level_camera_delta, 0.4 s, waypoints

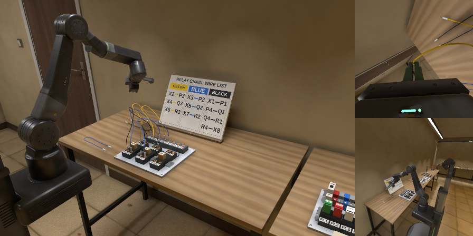R -288 443 1492, -34 62 71, 1 76 -65, 5. Base. Camera 677, -2 39 92, 100 5 0

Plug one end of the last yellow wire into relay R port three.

R491462485488459463495 B500499500
